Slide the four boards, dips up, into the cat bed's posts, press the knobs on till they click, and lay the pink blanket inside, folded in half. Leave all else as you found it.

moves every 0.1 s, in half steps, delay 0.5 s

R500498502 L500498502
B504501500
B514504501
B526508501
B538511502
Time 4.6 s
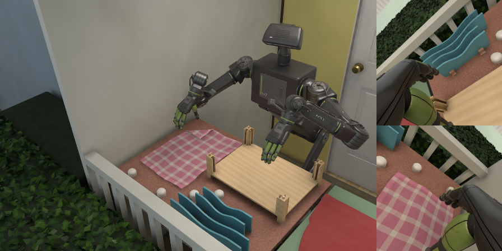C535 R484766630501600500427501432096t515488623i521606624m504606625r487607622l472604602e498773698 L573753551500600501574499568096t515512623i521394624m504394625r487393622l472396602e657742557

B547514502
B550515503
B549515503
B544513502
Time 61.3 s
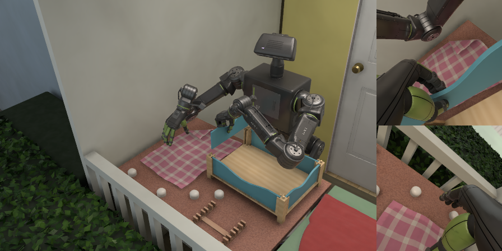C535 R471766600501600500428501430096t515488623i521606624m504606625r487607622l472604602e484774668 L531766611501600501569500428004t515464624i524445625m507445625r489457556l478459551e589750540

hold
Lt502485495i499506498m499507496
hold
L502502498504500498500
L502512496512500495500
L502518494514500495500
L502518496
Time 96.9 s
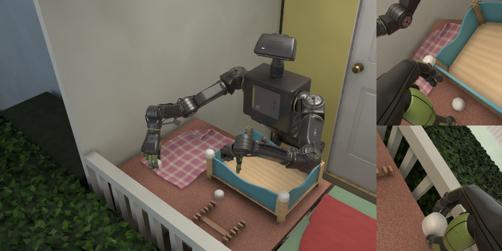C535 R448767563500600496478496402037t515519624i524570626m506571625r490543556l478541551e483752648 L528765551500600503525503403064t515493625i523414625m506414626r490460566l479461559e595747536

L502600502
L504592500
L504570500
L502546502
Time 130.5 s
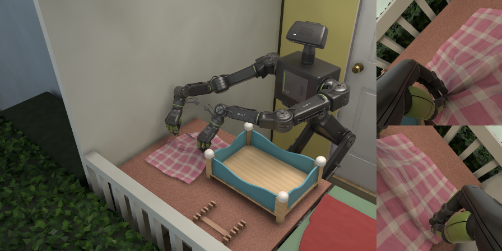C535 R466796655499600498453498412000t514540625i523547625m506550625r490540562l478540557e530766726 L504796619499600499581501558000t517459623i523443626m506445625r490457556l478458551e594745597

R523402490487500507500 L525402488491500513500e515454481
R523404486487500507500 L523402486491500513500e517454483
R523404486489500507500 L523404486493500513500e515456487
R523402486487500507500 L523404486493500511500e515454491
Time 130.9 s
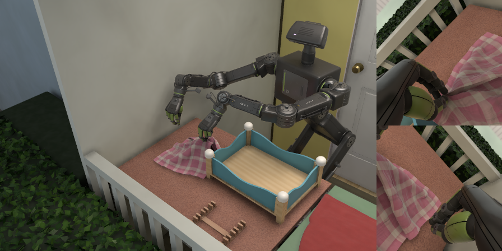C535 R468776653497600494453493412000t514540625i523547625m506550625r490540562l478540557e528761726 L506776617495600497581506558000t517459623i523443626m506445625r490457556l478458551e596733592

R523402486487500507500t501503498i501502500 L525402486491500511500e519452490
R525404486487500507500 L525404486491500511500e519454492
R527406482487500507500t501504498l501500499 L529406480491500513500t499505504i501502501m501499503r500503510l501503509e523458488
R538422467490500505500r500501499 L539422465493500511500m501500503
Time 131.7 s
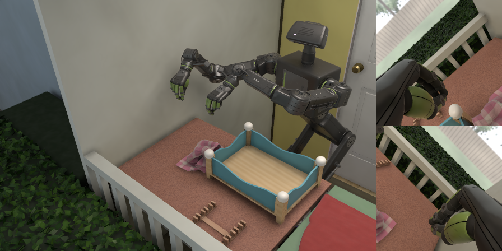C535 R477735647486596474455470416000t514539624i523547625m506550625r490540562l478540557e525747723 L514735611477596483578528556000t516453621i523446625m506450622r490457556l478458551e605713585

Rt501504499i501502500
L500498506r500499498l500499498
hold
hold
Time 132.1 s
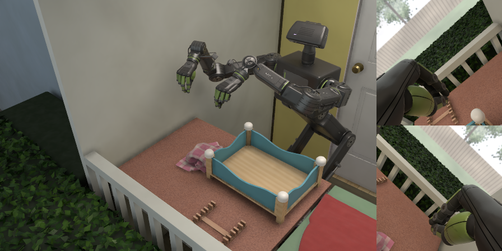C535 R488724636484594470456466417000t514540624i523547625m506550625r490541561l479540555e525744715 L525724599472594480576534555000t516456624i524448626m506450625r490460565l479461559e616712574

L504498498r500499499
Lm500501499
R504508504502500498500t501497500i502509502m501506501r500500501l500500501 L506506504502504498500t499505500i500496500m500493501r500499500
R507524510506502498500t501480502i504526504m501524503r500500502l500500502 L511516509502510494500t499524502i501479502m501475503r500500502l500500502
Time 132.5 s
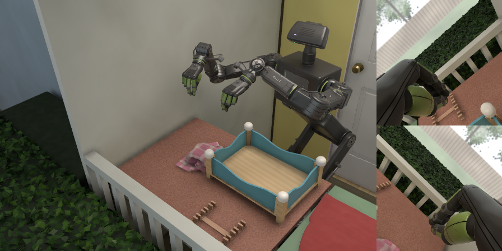C535 R490724632484594470455466417000t514540624i523547624m506550625r490541561l479540555e525744714 L528725595473594480576534555000t516457624i524448626m506450625r490460562l479461556e617712573

R510546519511504493500t501466501i503538502m501536501l500499504 L517530517503518488500t499538501i501468501m501465501l500501503
R514564525515504491500t501468500i502536500m500528500r500500502 L524542522505524484500t500535500i500472500m500473500r500500502
R516580531517504489500i498521497m499520497r500500502 L528550524507528481500i499480498m499480498r500500502l500501502
R517588535519506488500i497511497r500500502 L530554528506530479500r500500502l500500502
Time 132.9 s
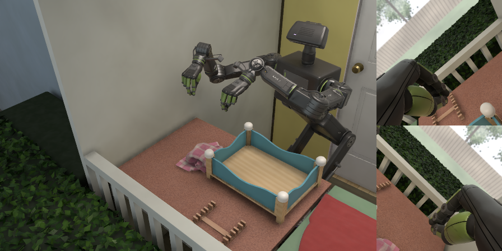C535 R490724632484594470455466417000t514539624i523547625m506550625r490541561l479540555e525744714 L528725595473594481577533555000t516457624i524448626m506450625r490459561l479460555e618713572

R517592535521506486500r500500502 L532558528506532477500r500500502
R517592535521506486500m500502500 L530558530506532479500
R515592535521506486500r500499501 L530558528506532479500r500501501e509528487
R515590535519506486500 L530556528506532477500
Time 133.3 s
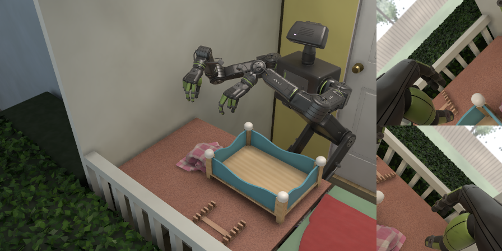C535 R492736637489597479452476416062t515507625i526584628m507584627r490541563l478539559e526750719 L532732599480597487586524544062t515493625i525416627m507416627r490459563l478461558e620717569

R515586533519506486500 L528554528506530479500
R514580531517504489500 L526552526507528481500
R512562523513504491500 L522542520505524484500
R509542515510502495500 L517528515503516488500
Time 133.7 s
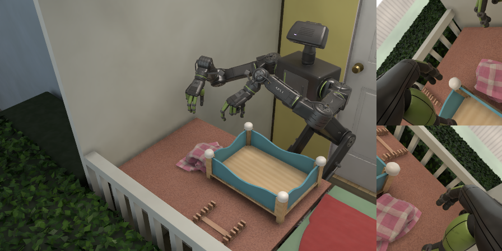C535 R496756645497600494446493416074t515503625i523591625m506591625r490541565l478539559e528758726 L539745606493600494597508523075t515498625i524409626m506408626r490459565l478461560e622724566

R507520508506500498500 L511514509502508494500
R504506504
hold
hold
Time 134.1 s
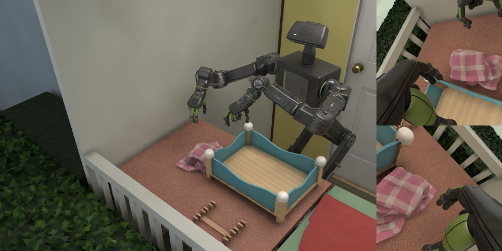C535 R498775653507600507443509418074t515503625i523591625m506592625r490540566l478539559e530765731 L545757612508600499600492501075t515498625i524409626m506408626r490460566l478461560e622730565

R508506495498508502500t500502500i500496500m500496500
R515518491498516504500t500510500i500494500m500490500
R525532486496524506500m500495500
R531542482494532506500t500503500i500495500m500495500
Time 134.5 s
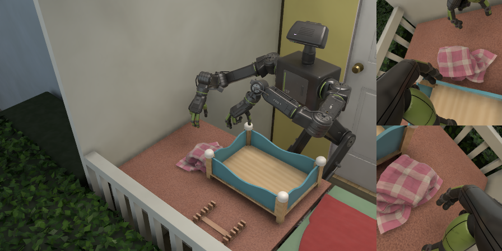C535 R499779654509599510443513419074t515503625i523591625m506592625r490540566l478539559e531766732 L546760613512599499599488495075t515498625i524409626m506408626r490460566l478461560e621731565

R532550479492536507500t500502500i500495500m500497500
R532550479493536509500t500504500i500497500
R532548479493536509500t500502500i500498500
R531546482495534508500t500507499i500495500m500495499r500500499
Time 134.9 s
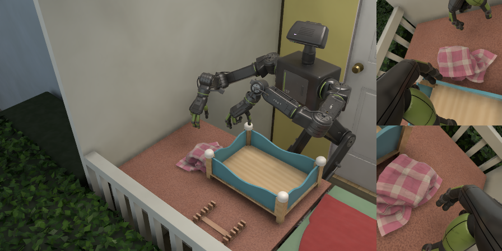C535 R501782653508599509437512424063t515508625i523587625m506585625r490540566l478539559e532769732 L546760613512599499599488496075t515498625i524409626m506408626r490460566l478461560e621731565

R527538484494528506500t500499500i500499500m501500500r499500500
R519524488496518504500m500501500
R510512495498510502500r500500501
hold
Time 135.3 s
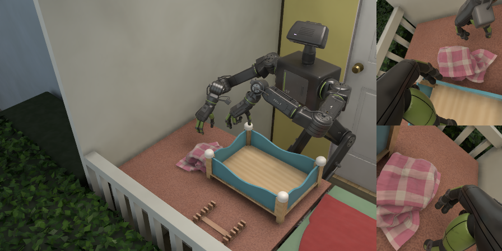C535 R507793649503600503418504443054t515513625i523582625m506582625r490540566l478539559e536777731 L546760613512599499599488496075t515498625i524409626m506408626r490460566l478461560e621731565

hold
hold
hold
hold
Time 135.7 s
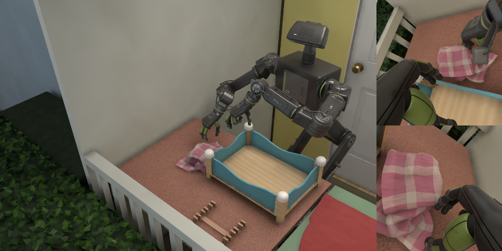C535 R511801645499600499409499458053t515513625i523581625m506581625r490540566l478539559e539782728 L546760613512599499599488496075t515498625i524409626m506408626r490460566l478461560e621731565

R500498502
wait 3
R502514502
R502530504
R502542506e507508515
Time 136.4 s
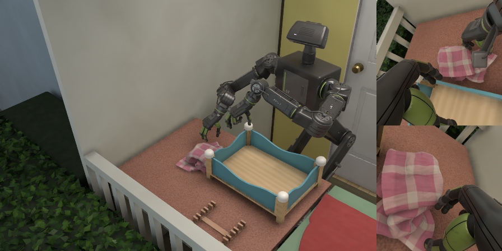C535 R511801646499600499409499459054t515512625i523581625m506581625r490540566l478539559e539782728 L546760613512599499599488496075t515498625i524409626m506408626r490460566l478461560e621731565

R502544506
R502540504
R502532502
R502526500
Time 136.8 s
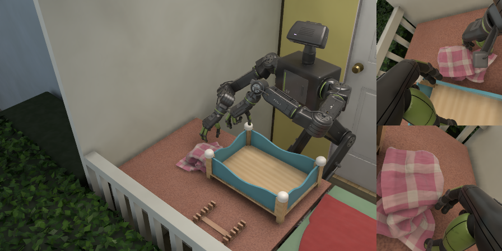C535 R511805646499600499409499459054t515512625i523581625m506581625r490540566l478539559e540783729 L546760613512599499599488496075t515498625i524409626m506408626r490460566l478461560e621731565

R502522500
R502512500
R502504500
hold
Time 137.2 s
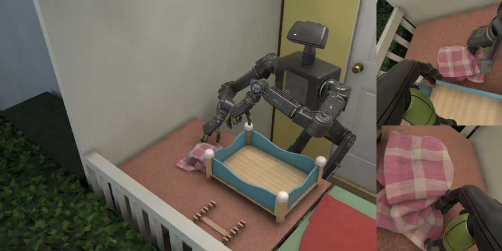C535 R511814647499600499409499459054t515512625i523581625m506581625r490540566l478539559e542786732 L546760613512599499599488496075t515498625i524409626m506408626r490460566l478461560e621731565

hold
hold
R502500500t500505499i500495500m500495500
R502502500t500505500
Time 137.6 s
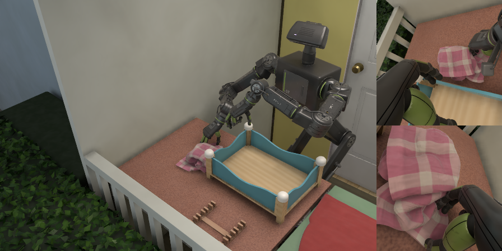C535 R511817647499600499409499459054t515512625i523581625m506581625r490540566l478539559e543787732 L546760613511599499599488496075t515498625i524409626m506408626r490460566l478461560e621731565

Ri500495500m500495500
Rt500505500i500495500m500495500
Ri500495500
Rt500505500i500495500m500496500
R500502502i500495500m500496500 L502498500
Rt501506500i500495500m500496500
Ri500495500m500496500
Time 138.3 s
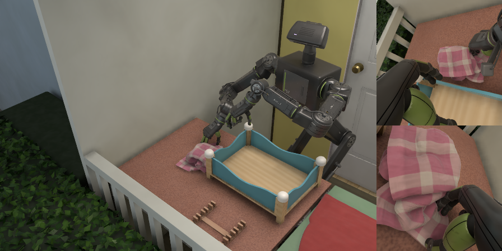C535 R511817647499600499409499459047t515513625i523576625m506576625r490540566l478539559e543787732 L546760613511599499599489496075t515498625i524409626m506408626r490460566l478461560e621731565

Rt501507499i500495500m500496500
Ri500495500m500496500
Rt500507500i500495500m500496500
Rt500507500i500494500m500496500
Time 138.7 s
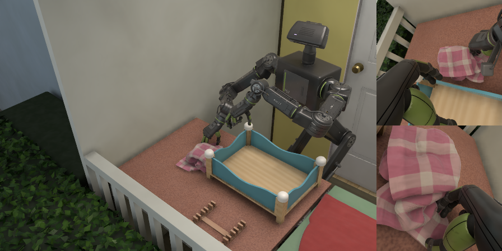C535 R511817647500600499409499459042t514514625i523570625m506571625r490540566l478539559e543787732 L546760613511599499599488496075t515498625i524409626m506408626r490460566l478461560e621731565

Ri500494500m500496500
Rt500508500i500494500m500496501
Ri500493499m500496500
Rt500509499i500493499m500495500
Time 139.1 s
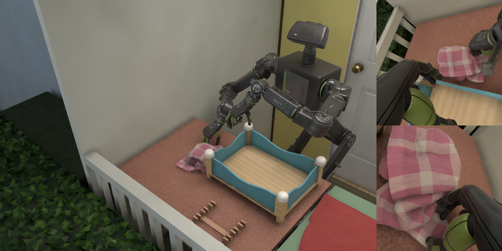C535 R511817647500600499409499459033t515517624i524564626m506566625r490540566l478539559e543787732 L546760613512599499599488496075t515498625i524409626m506408626r490460566l478461560e621731565

Rt500511499i500494499m500494499
Ri500495500
Rt500509499i500495500m500495500
Rt500509499i500495499m500496500
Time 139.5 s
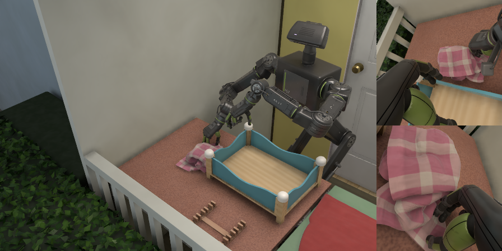C535 R511817647500600499409499459026t515518625i524558626m506561626r490540566l478539559e543787732 L546760613511599499599489496075t515498625i524409626m506408626r490460566l478461560e621731565

Rt500509499m500496500
Rt500509499m500495500
Rt500509499
Rt500509499m500496500
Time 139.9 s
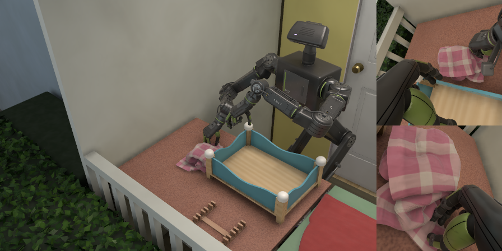C535 R511817647500600499409499459015t515523625i524551626m506555625r490540566l478539559e543787732 L546760613511599499599489496075t515498625i524409626m506408626r490460566l478461560e621731565

Rt500509500
Rt500509500
Rt501510499
Rt501512499
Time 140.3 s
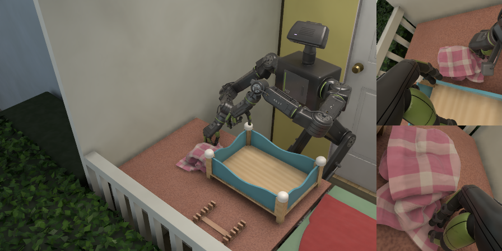C535 R511817647500600499409499459004t515528625i523545624m506549625r490540566l478539559e543787732 L546760613511599499599489496075t515498625i524409626m506408626r490460566l478461560e621731565

Rt501512499
Rt501513498
Rt501512497i500501500m500499499
R498500502t502521493i498496498m500494497r500501498l501500499
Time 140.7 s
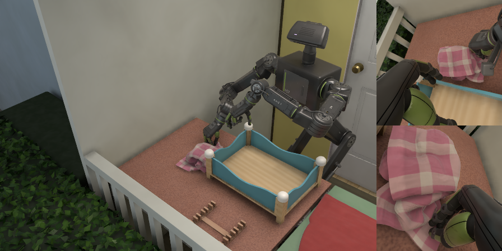C535 R511817647500600499409499459000t514532626i523545624m506546625r490540566l478539559e543787732 L546760613511599499599489496075t515498625i524409626m506408626r490460566l478461560e621731565

R500492502t503529488i497491496m499490494r500500497l501500497
R500484502t504531486i496490495m498488493r500500497
R502478500r500500497l501500497
R502474502t503528487i495491496r500500497l501501498
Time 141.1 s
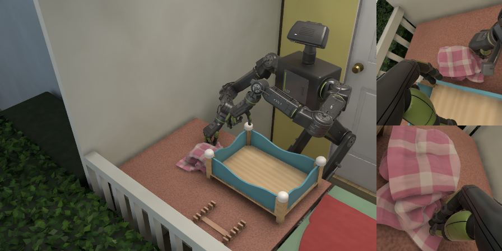C535 R511817647500600499409499459000t515536627i523545624m506546625r490540566l478539559e543787732 L546760613511599499599489496075t515498625i524409626m506408626r490460566l478461560e621731565

R500468502r500500497l501501498
R498462504502500500500r500500497l500500498
R498458504t499500499i498504501m500504500r500500497l500500498
R498462504t500500499i499505501m500505500r499501500l499500500
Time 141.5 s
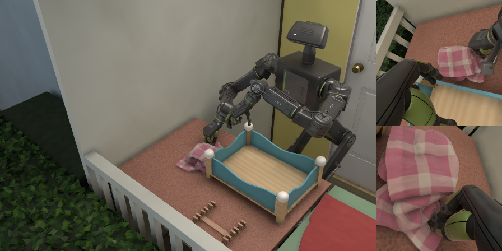C535 R511815647499600499409499459000t515542625i525545624m506546625r490540563l479539557e542786732 L546760613512599499599488496075t515498625i524409626m506408626r490460566l478461560e621731565

R498466502i499505501m499505501r500501503l500500503
R500476502t501505498i500501500m499501500r500501504l500500504
Rt501506498i500499499m500499499r500500502l501500502
Ri499498499m500498499r500500499
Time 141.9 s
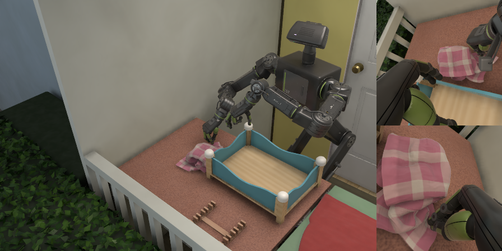C535 R511808647500600500409499459000t516542625i525545624m506546625r490540560l479540554e540784731 L546760613511599499599488496075t515498625i524409626m506408626r490460566l478461560e621731565

Rl500500499
Ri499498500
R504498500498494502500t501500500i500501501m500502501
R506498500498488502500t501489501i501511501m501513501r500500502l500500502
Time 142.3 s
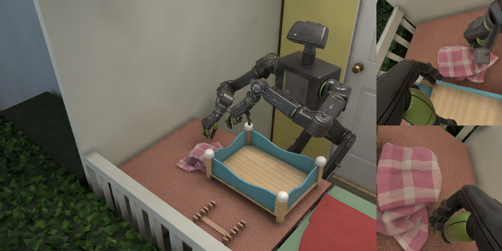C535 R510802648500600500409499459000t515542624i524551625m505551625r490541562l479540556e539782730 L546760613512599499599488496075t515498625i524409626m506408626r490460566l478461560e621731565

R510498497498478502500t500478500i501521500m501519500r500501503l501499503
R512498495496468502500t500478500i500520500m500522500r499501503
R512498497494464504500i499515499m500514500r500500502l500500502
R514498497494462504500t499494500m500507500
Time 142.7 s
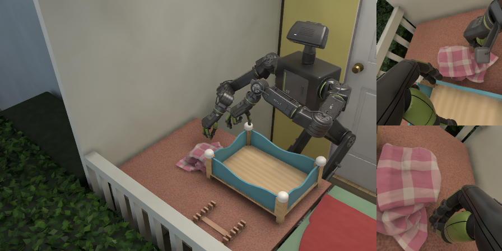C535 R510803648499600499409499457000t515542624i524551626m506551625r490541561l478540556e539782731 L546760613512599499599488496075t515498625i524409626m506408626r490460566l478461560e621731565

R514498497496462504500t499498500r500499501l500500501
R514498495494462504500r500499501
R514498495494462504500
R514498497496462504500
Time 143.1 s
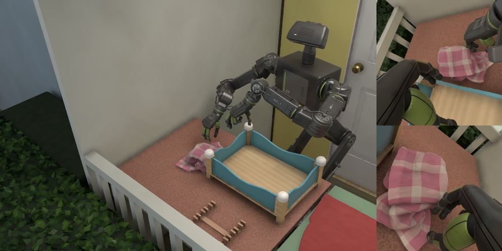C535 R512803647498600497418496442034t516522624i525571626m506571626r490541564l479539559e539781734 L546760613512599499599488496075t515498625i524409626m506408626r490460566l478461560e621731565

R514498497496462502500
R514500495494464502500
R510498495494470502500
R508498497496478502500
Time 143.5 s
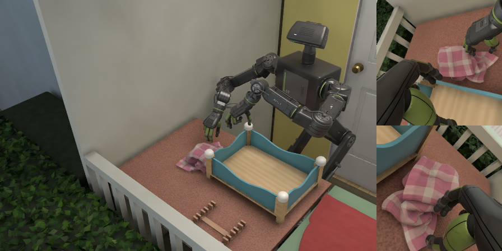C535 R514803646495600492441491420042t515518624i524575625m506575625r490540566l479539560e540779742 L546760613512599499599488496075t515498625i524409626m506408626r490460566l478461560e621731565

R506498500498486502500
hold
hold
hold
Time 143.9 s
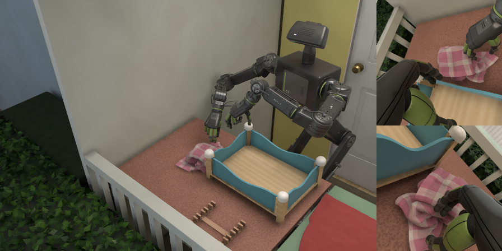C535 R516803645496599487464487408042t515518624i524575625m506575625r490540566l479539560e540777746 L546760613512599499599488496075t515498625i524409626m506408626r490460566l478461560e621731565

hold
R502510496
R499524492e500504494
R499532490
R499532492
R502530496
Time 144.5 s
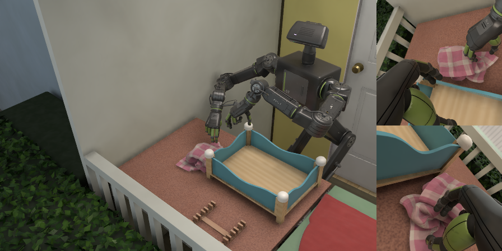C535 R517803645496599486470486406042t515518624i524575625m506575625r490540566l479539560e540777747 L546760613512599499599488496075t515498625i524409626m506408626r490460566l478461560e621731565

R502526498
R502524500
R502520500
R502510500
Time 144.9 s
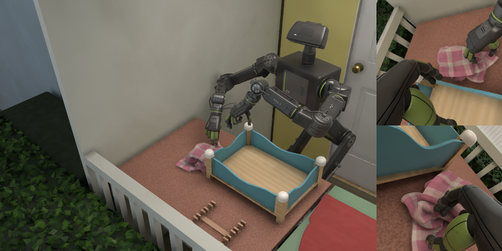C535 R516808643496599486470486406042t515518624i524575625m506575625r490540566l479539560e540779746 L546760613512599499599488496075t515498625i524409626m506408626r490460566l478461560e621731565

hold
hold
hold
hold
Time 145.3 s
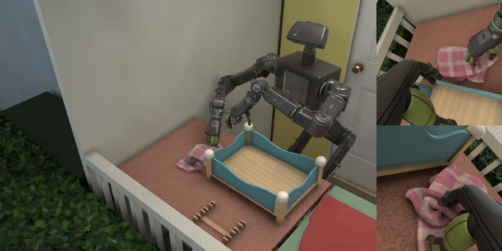C535 R516815643496599487470486406042t515518624i524575625m506575625r490540566l479539560e542781746 L546760613512599499599488496075t515498625i524409626m506408626r490460566l478461560e621731565

R502500500t500505500i500496500m500495500
R502502500
Rt500505500i500496500m500495500
Rt500504500i500496500m500495500
Rt500503500i500495500m500495500
Rt500504500m500495500
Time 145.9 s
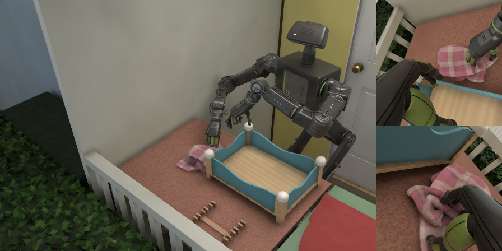C535 R516815643495599486470486406042t515518624i524575625m506575625r490540566l479539560e542781746 L546760613512599499599488496075t515498625i524409626m506408626r490460566l478461560e621731565

Rt500504500i500495500m500495500
Rt500504500i500494500m500495500
Rt500504500m500495500
Rt500504500i500493500m500495500
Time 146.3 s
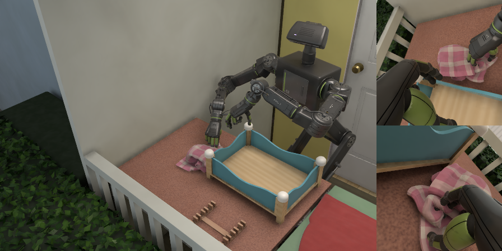C535 R516816642495599486470486406030t515524624i524572625m506568625r490540566l479539560e542781746 L546760613512599499599488496075t515498625i524409626m506408626r490460566l478461560e621731565

Rt500504500i499493499m500495500
Rt500504500i499492499m500494500
Rt500504500i500493499m500494500
Rt500504500i500494500m500494500
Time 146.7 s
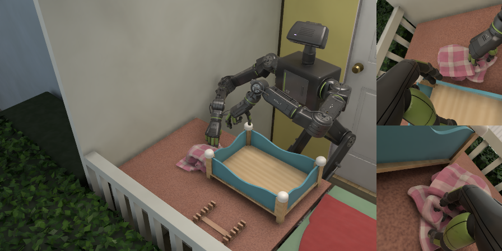C535 R516816642496599486470486406021t515529624i524568626m506562626r490540566l479539560e542781746 L546760613512599499599488496075t515498625i524409626m506408626r490460566l478461560e621731565

Rt500504500i500495500m500494499
Rt500505500i500495500m500493499
Rt500505500i500494500
Rt499506500i500494500m500497499
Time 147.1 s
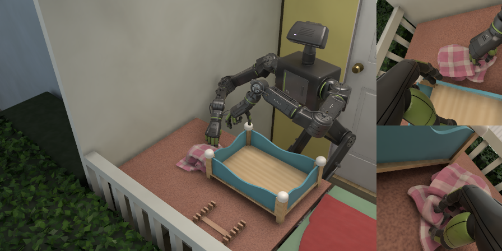C535 R516816643496599486470486406009t515534624i524560625m506555626r490540566l479539560e542781746 L546760613512599499599488496075t515498625i524409626m506408626r490460566l478461560e621731565

Rt499505499i500493499
Rt500510497i499495498m499493497
Rt501520493i497491497m498489495r500501498l500501498
Rt502529488i496489495m498485492r500500497l501500497
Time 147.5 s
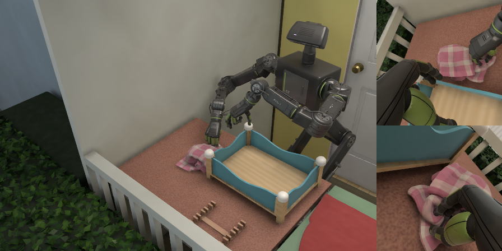C535 R516816643495599486470486406002t516536625i524554626m507551627r490540566l479539560e542781746 L546760613512599499599488496075t515498625i524409626m506408626r490460566l478461560e621731565

Rt503526488i496489495m498487492r500500497l501500497
Rr500500497l501501497
Rt503524489i496490495r500500497l501500498
R502490500r500500497l500500498
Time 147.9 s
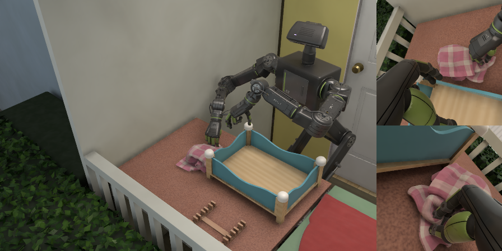C535 R516816643496599486470486406000t515536626i525550626m507551627r490540566l479539560e542781746 L546760613512599499599488496075t515498625i524409626m506408626r490460566l478461560e621731565

R502482500i497487494r500500497l500500498
R500476500i497486494l500500498
R500472500r500501497l500501498
R500466502i494490495l500501498
